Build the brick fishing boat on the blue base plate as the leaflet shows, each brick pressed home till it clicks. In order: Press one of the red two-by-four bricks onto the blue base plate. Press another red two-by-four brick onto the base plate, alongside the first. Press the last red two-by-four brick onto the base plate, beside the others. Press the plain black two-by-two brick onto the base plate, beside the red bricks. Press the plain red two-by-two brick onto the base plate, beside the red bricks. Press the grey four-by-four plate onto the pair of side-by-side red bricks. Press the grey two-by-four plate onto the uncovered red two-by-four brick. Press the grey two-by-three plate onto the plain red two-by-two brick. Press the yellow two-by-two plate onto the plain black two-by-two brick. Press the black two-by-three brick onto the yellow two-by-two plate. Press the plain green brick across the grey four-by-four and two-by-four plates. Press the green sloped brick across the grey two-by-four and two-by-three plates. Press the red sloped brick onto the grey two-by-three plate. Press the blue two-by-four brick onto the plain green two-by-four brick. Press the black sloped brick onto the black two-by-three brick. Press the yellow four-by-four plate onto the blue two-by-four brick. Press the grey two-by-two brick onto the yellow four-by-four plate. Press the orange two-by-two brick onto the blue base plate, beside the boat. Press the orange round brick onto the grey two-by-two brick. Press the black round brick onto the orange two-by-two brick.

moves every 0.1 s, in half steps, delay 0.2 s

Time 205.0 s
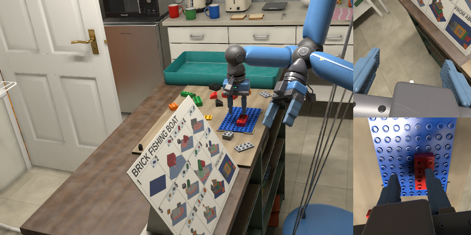C528 R535684599500600500599500487040e610638622 L556653509450563441459544580094e643626490

R424498551500420500500
R430500549500420500500
R431500548500420500500
R429498547499420502500
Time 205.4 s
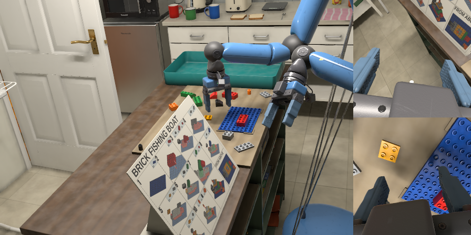C528 R518684610500600500589500546078e596633623 L555653509450563441459544580094e643626490

R425500549501422503500
R422508552502424501500
R424514551500428500500
R444522539500446500500
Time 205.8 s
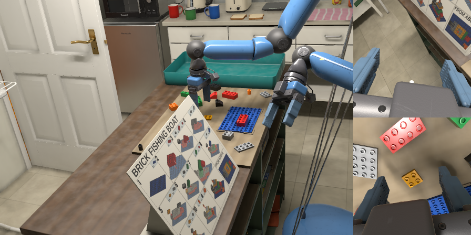C528 R501685621500600500548500588078e580625626 L556653509450563441459544580094e643626490

R468530522501468503500
R487520507501486503500
hold
hold
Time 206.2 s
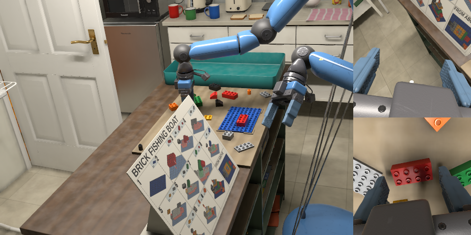C528 R492690627500600500521500598078e571617628 L555653509450563440459544580094e643626490

R503500499500500500500
R500502500
R500512500
R500522500
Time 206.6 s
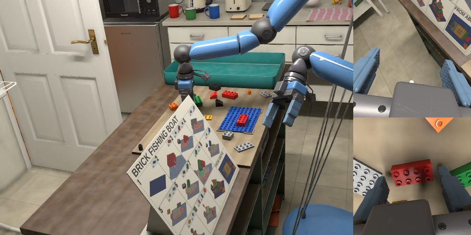C528 R492690627500600500521500598078e571617628 L556653509450563441459544580094e643626490

R503524499
R503518499500500500460
R500510500500500500460
R500502500500500500460
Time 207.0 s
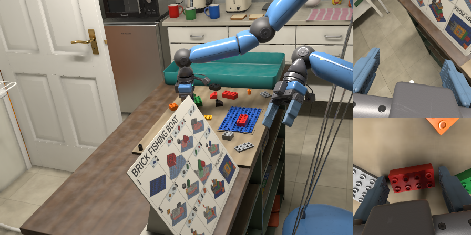C528 R493694627500600500521500598078e570616628 L555653509450563441459544580094e643626490

hold
R500500500500500500460
R500500500500500500460
R500496500500500500490
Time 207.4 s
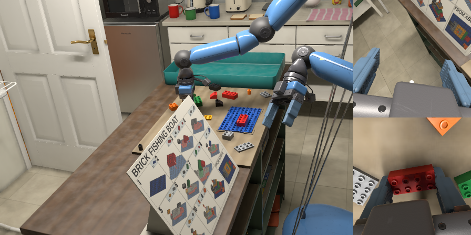C528 R493695627500600500521500598063e570616628 L556653509450563441459544580094e643626490

R504482497500500500490
R512466490500502500490
R540460471500504500500
R568462452500508500500
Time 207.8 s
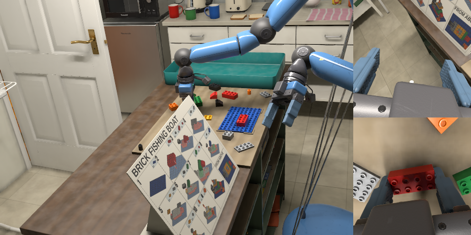C528 R494691626500600500522500598063e573618628 L555653509450563440459544580094e643626490

R588470437500510500500
R596478432501512498500
R599484430499512497500
R596488430498512499500
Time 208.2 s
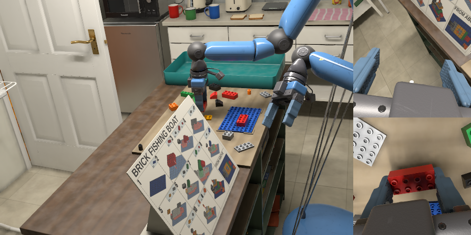C528 R511684613499600501529500596063e591631623 L556653509450563440459544580094e643626490

R593496433498512499500
R585504440499510497500
R557518459501506498500
R529530479
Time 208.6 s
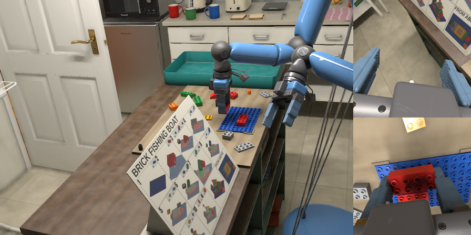C528 R531683599500600500537500593063e607637621 L556653509450563440459544580094e643626490

R511522492498502499500
hold
hold
hold
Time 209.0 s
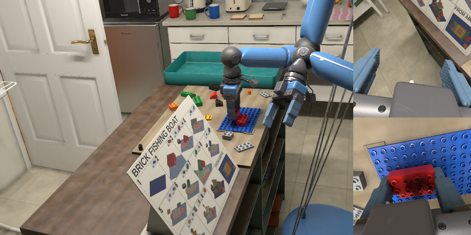C528 R535687596500600500538500592063e610638621 L555653509450563441459544580094e643626490

hold
R500510500
R500522500502500501500
R503522499
